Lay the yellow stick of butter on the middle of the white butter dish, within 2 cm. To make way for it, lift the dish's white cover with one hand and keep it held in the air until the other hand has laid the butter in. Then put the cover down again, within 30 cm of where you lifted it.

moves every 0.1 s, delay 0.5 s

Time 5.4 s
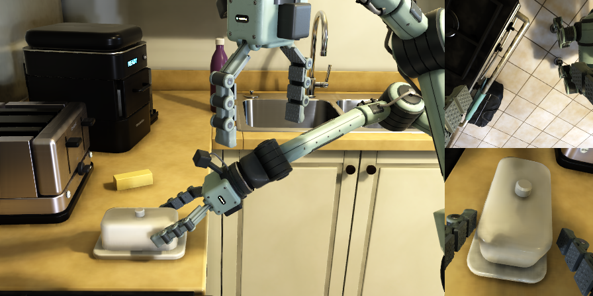C522 R473614436416555500500501600092e595568482 L513547379500600500570500571116e577526419

R500500500500500500490
hold
hold
hold
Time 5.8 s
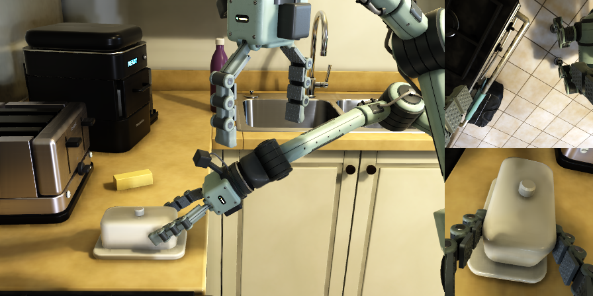C522 R473614436416554500500501600075e595568482 L513547379500600500570500571116e577526419

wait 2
R500496500 L497502505
R500490500 L494504512501501501500
R500482504 L488507522502502502500
R502478508500501501500 L483510531503503503500
R505478519500503501500 L478513540504503504500e499507514
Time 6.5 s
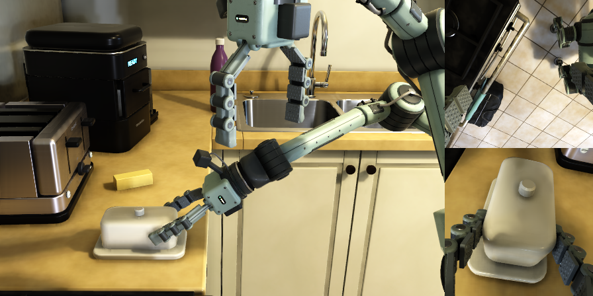C522 R473614436416554500500501600074e595568482 L513547379500600500570500571116e577526419

R507482531500504500500 L475515545504503504500e499508514
R509489542500504500500 L475516546504504504500e498509515
R511495550500505500500 L474517546505504505500e496510515
R512497553500506500500 L475517546505503505500e499506509
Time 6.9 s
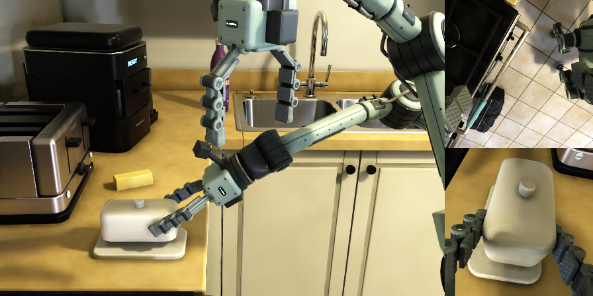C522 R473607438416554500501500600074e596566483 L508551388497600503572500569116e576529423

R512498553500507500500 L475517546505503504500e500503504
R512498553501507500500 L475516545505504504500e496505506
R511498554501507500500 L475518545505504504500e493509510
R512498554500507500500 L475519546506504505500e492511511
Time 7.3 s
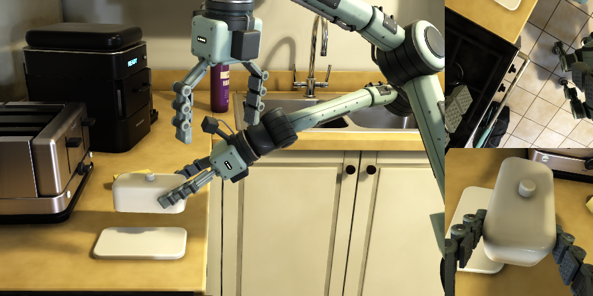C522 R478602456416554506507500600074e603561494 L497558409492599509576500565116e575533430

R512498553500507500500 L475520545506504505500e491511510
R512497553500506500500 L475520544505504504500e489512510
R512498553500506500500 L475521544505503504500e488512509
R511499550500506500500 L475522544506503504500
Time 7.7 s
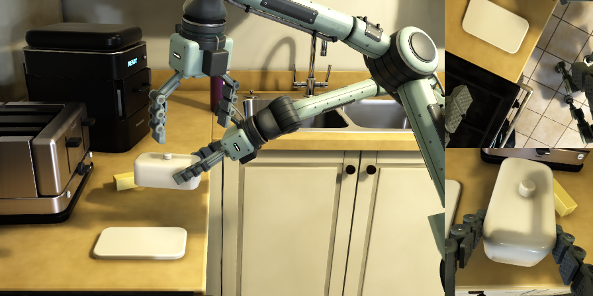C522 R483601476417554514516500599074e609560503 L488565427488598516579500562116e573534432

R510498543500506500500 L475522544506504504500
R507498532501505500500 L475523543506504505500
R505499522 L476525542506503505500
R502499510 L476526542506503504500
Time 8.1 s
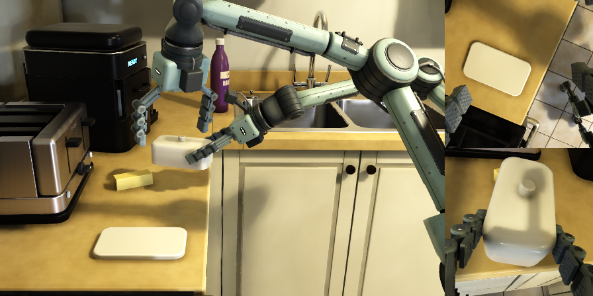C522 R489600504419554523527500596074e620560515 L476575449484596524583500556116e567541438

R501499503500501500500 L476526541506504504500
L477527539506504504500
L479526536505503503500
L484521529504502503500
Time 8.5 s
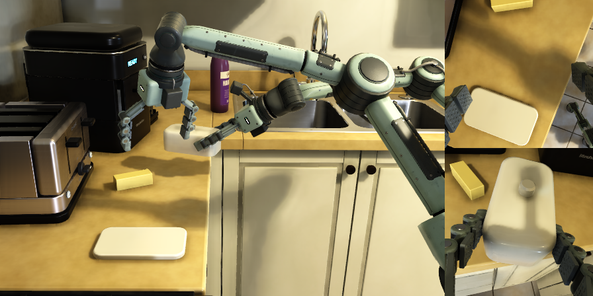C522 R492600518421554528533500594074e623561520 L466584467481593532585500552116e562547440

L488515520504502503500
L493508511
L497503504
hold
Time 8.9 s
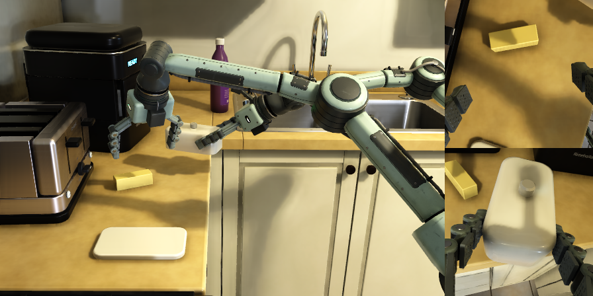C522 R493600519421554529534500594074e624561520 L456598487479589541588499547116e550558443

hold
hold
hold
L499502501
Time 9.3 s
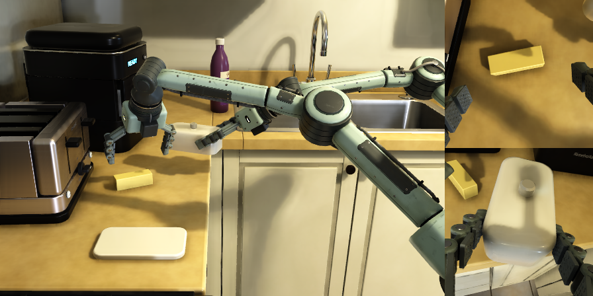C522 R493600519421554529534500594074e624561520 L452602493478587544589500545116e547562443

L498506503
L496512506
L495517509
L494522511
L493523513
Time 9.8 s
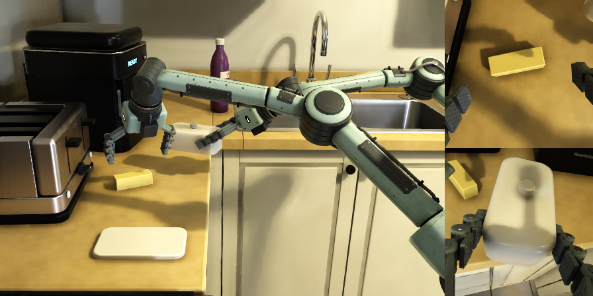C522 R493600519421554529534500594074e624561520 L452603493477587544589500545116e547562444

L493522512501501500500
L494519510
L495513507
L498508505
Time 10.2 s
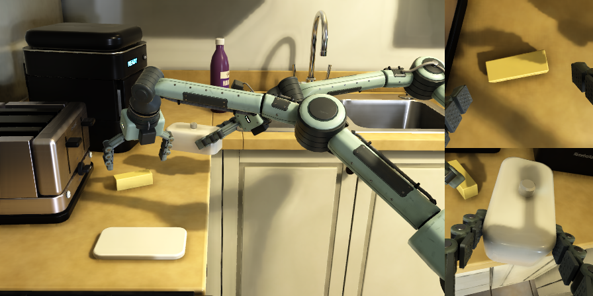C522 R493600519421554529534500594074e624561520 L450609496478587544589500545116e545565444

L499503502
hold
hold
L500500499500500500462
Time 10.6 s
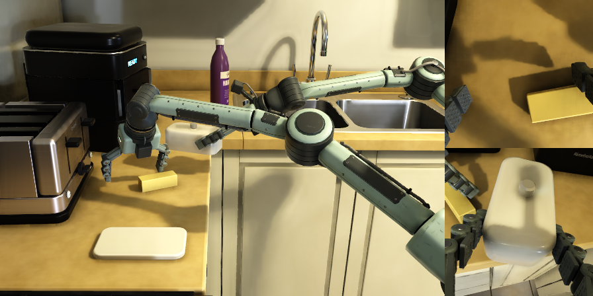C522 R493600519421554529534500594074e624561520 L448618501478587545590500544116e541572444

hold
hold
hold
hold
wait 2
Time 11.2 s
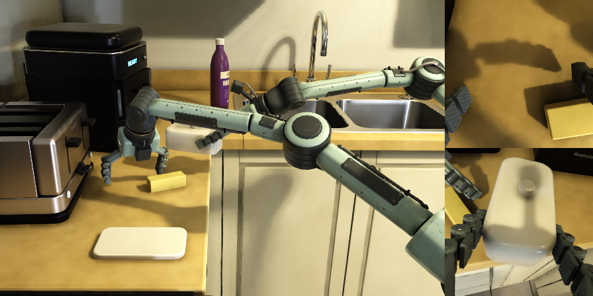C522 R493600519421554529534500594074e624561520 L447619502478587545590500544116e540574444

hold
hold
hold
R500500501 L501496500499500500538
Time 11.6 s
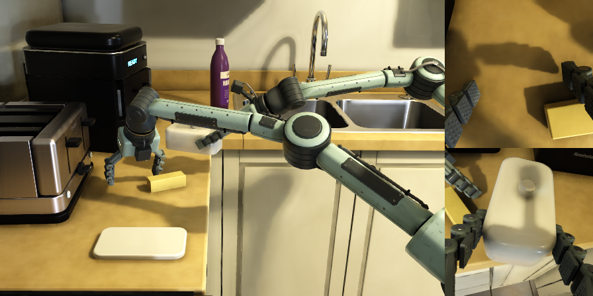C522 R493600519421554529534500594074e624561520 L447619502478587545590500544093e540574444

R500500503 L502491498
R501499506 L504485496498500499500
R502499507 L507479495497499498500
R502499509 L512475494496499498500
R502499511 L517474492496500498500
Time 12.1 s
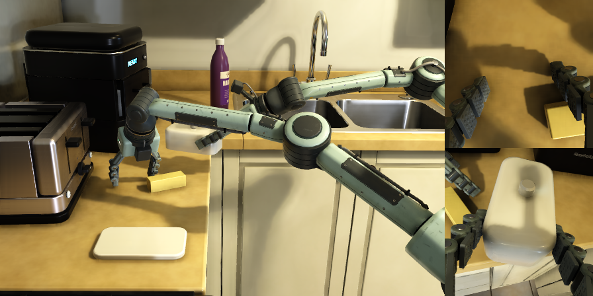C522 R493600519421554529534500594074e624561520 L447619502478587545590500544078e540574444

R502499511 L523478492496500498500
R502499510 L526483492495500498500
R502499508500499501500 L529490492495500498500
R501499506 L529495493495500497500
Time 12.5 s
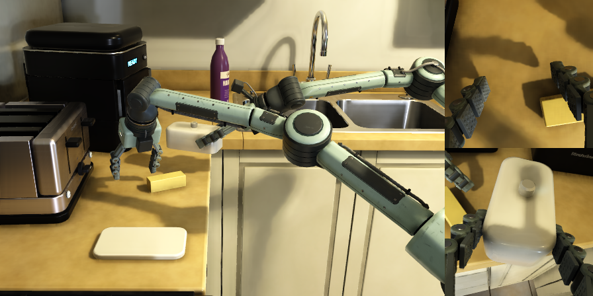C522 R493600522421555529534500594074e625562521 L449613500479588542589500545078e540572443

L525498495496500497500
R500500501 L519500496497500498500
L511501498
L505500499
